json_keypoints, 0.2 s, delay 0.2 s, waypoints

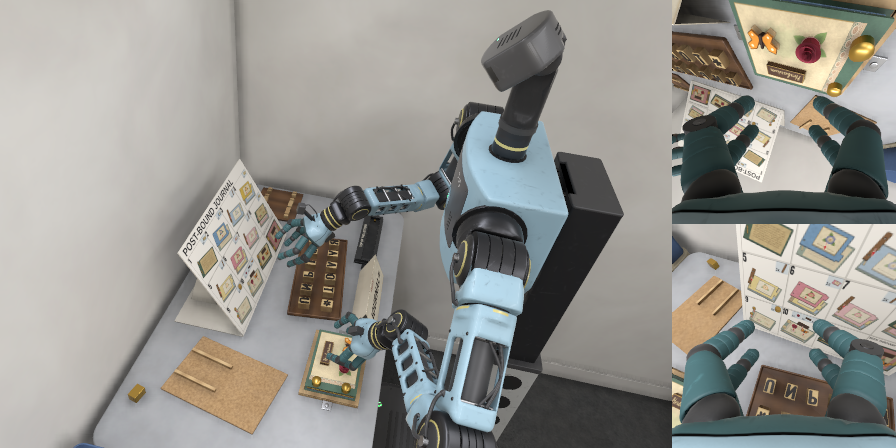R 483 -82 197, 71 27 -65, 36 -93 0, 60, tips 19 -38 131, 19 38 131, -19 38 131, -19 -38 131. L 291 122 130, 58 -29 -77, 2 94 -34, 60, tips 18 38 131, 19 -38 131, -19 -38 131, -19 38 131. Base. Camera 254 830 1083, 9 -76 -64, -98 -19 9
{"right": {"points": [397.4, -114.0, 275.0, 468.6, -44.5, 196.9, 496.9, -119.1, 197.2], "thumb": [18.6, -38.1, 131.1], "index": [18.6, 37.9, 131.3], "middle": [-18.6, 37.9, 130.8], "ring": [-18.6, -37.9, 131.3]}, "left": {"points": [221.4, 156.5, 221.7, 291.3, 159.6, 116.3, 289.8, 84.4, 143.5], "thumb": [18.2, 37.9, 131.1], "index": [18.6, -38.3, 130.8], "middle": [-18.6, -37.8, 130.8], "ring": [-18.6, 37.7, 130.9]}, "base": [0.0, 0.0, 0.000]}

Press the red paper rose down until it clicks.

{"done": true}
